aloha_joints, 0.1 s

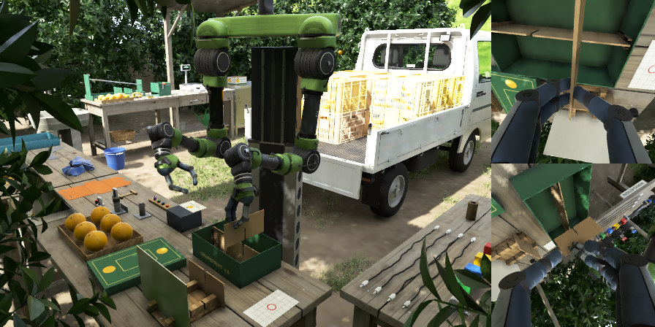R joints 13 -7 125 26 -92 -133, 431 -143 1095, -3 77 -63, -77 39 51, 30, tips 0 -24 146, 12 23 146, -12 23 147. L joints -27 0 109 -35 -95 -91, 488 68 1007, 18 -20 -96, 44 89 -10, 0, tips 0 7 144, 12 -7 146, -12 -7 146. Torso joints 783. Base. Camera 1523 578 1590, -87 -39 -30, -41 91 -1
[-0.471, 0.005, 1.910, -0.604, -1.663, -1.589, 0.00, 0.000, 0.007, 0.144, 0.012, -0.007, 0.146, -0.012, -0.007, 0.146, 0.220, -0.130, 2.184, 0.454, -1.607, -2.327, 0.24, 0.000, -0.024, 0.146, 0.012, 0.023, 0.146, -0.012, 0.023, 0.147, 0.783, 0.000, 0.000, 0.000]

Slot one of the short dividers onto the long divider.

[-0.471, 0.001, 1.909, -0.590, -1.633, -1.628, 0.00, 0.000, -0.011, 0.135, 0.012, 0.008, 0.138, -0.012, 0.008, 0.138, 0.219, -0.130, 2.183, 0.453, -1.608, -2.326, 0.24, 0.000, -0.024, 0.146, 0.012, 0.023, 0.146, -0.012, 0.023, 0.147, 0.783, 0.000, 0.000, 0.000]
